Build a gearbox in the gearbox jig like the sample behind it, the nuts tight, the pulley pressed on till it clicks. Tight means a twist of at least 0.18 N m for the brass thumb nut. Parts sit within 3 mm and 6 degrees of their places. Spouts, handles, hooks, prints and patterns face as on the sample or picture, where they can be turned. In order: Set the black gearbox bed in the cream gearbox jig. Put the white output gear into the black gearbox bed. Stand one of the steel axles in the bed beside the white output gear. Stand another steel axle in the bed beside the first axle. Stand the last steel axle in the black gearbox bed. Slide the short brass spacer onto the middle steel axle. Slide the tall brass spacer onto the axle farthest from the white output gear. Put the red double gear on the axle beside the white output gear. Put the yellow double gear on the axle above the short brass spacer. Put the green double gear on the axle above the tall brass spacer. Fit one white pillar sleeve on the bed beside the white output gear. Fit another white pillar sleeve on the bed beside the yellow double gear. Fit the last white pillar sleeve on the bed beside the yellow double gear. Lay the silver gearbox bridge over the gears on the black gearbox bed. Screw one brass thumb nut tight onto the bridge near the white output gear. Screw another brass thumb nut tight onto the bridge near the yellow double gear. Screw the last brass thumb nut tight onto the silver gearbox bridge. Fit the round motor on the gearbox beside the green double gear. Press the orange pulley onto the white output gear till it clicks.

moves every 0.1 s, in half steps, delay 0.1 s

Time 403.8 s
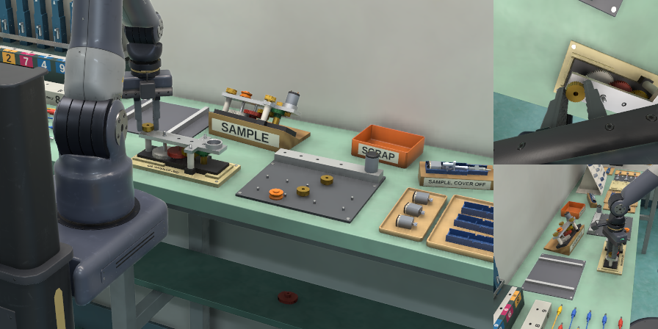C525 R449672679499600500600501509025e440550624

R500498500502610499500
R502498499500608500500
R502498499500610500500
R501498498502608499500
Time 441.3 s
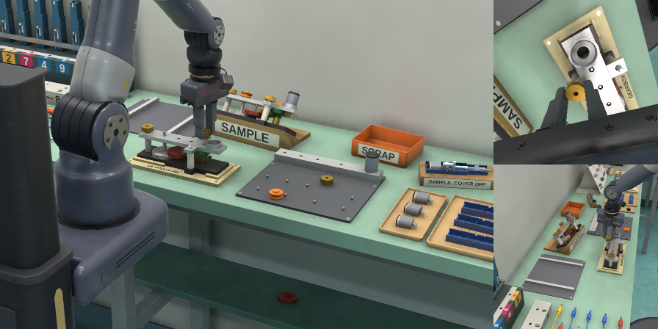C525 R482672672499600500431500428026e452551623

R499498498500610500500
R499498498500610500500
R500498500500600500500
R500498500500564500500
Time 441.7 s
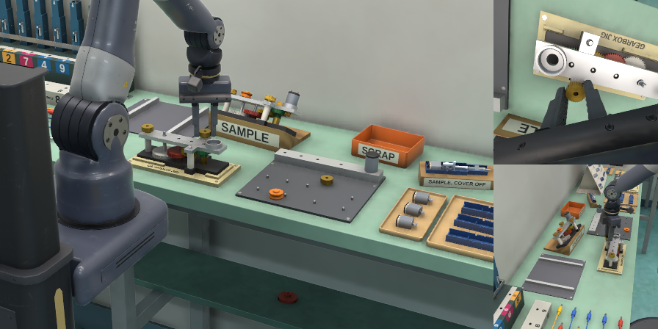C525 R482672672499600500400499501026e452551623

R499496498500522500500
hold
hold
R500498500500500500500
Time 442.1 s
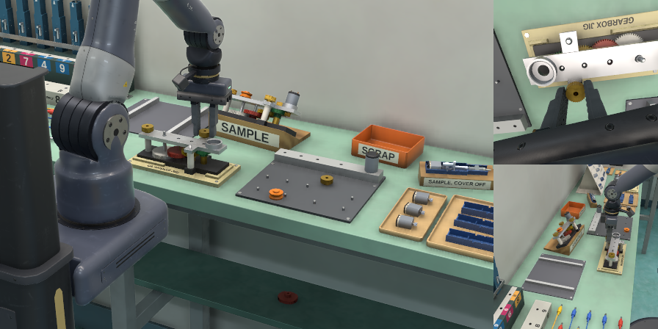C525 R482672672500600501404499529026e452551623

hold
R502498499500498500510
R499498498500494500507
R499496498500470500500
R499498498500430500500
R502500499500402500500
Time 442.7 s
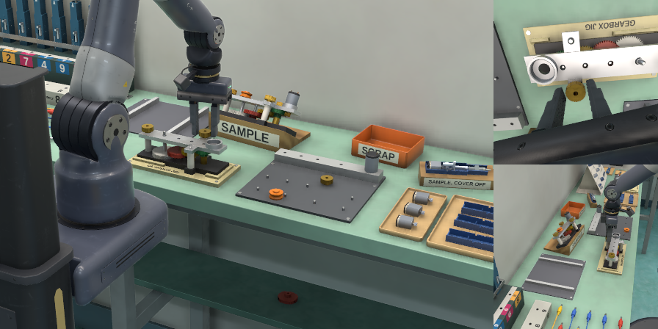C525 R482672672499600500402499520033e452551623

R502500499500394500500
R499500498500392500500
R499500498500392500500
R499500498500392500500
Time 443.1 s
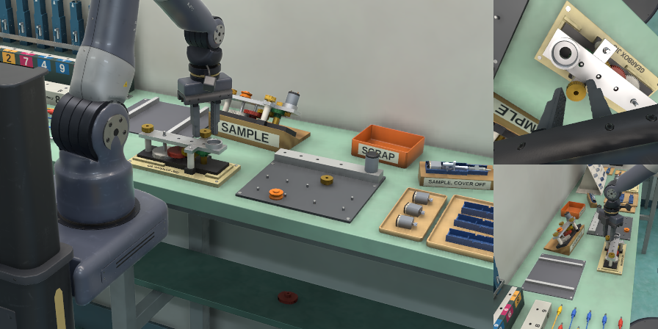C525 R482672672500600500415500447033e452551623

R499498498500392500500
R499498498500394500500
R500500500500394500500
R500500500501392502500
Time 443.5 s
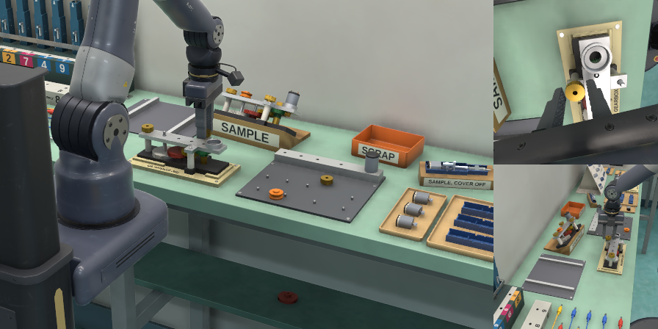C525 R482672672500600500480500402033e452551623

R500500500501392502500
R501500498500394500500
R501498498500394500500
R499498498500392500500
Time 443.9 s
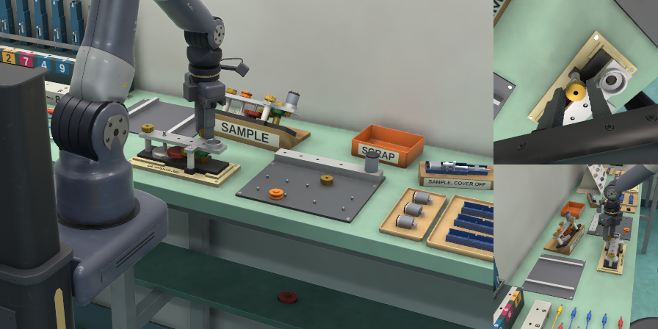C525 R482672672499600500557501418033e452551623

R500500500502392499500
R499500498500392500500
R499498498500394500500
R500498500500392500500
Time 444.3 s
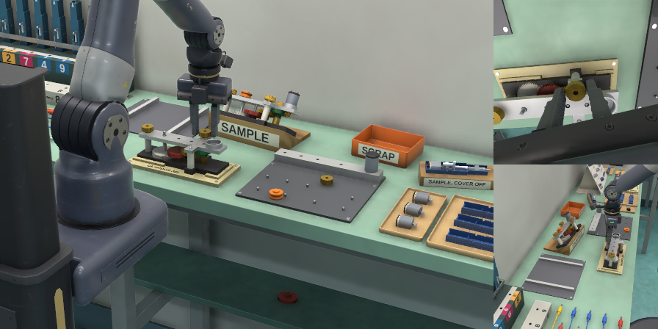C525 R482672672499600500599501484033e452551623

R502500499500392500500
R501500498500392500500
R499500498500392500500
R499500498500392500500
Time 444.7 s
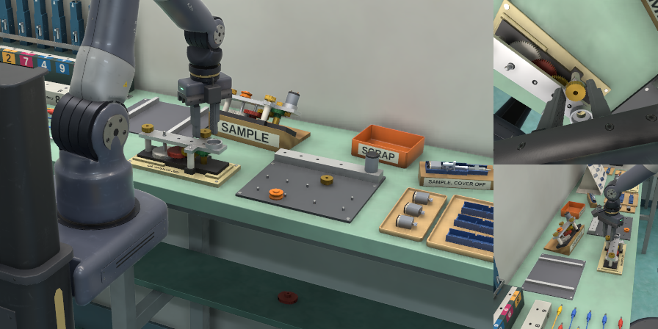C525 R482672672499600500580500560033e452551623

R500500500500394500500
R500498500500392500500
R499498498500394500500
R499498498500392500500
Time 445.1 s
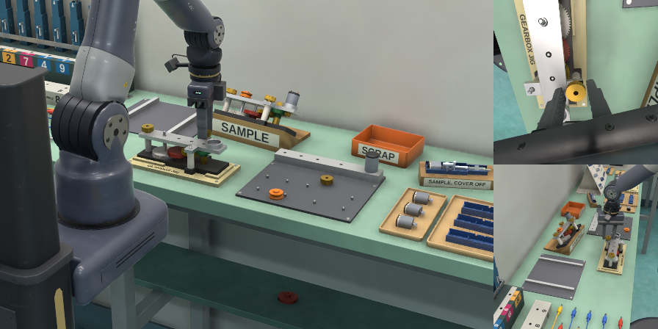C525 R482672672499600500512500599033e452551623

R501500498500392500500
R502500499502412499500
R499500498500450500500
R499498498500478500500
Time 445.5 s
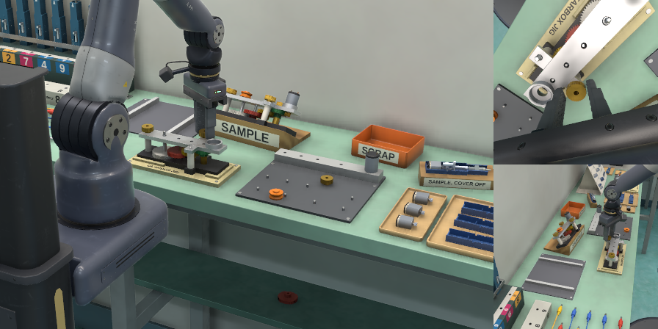C525 R482672672500600500441500581033e452551623

hold
hold
hold
R500500500500500500467
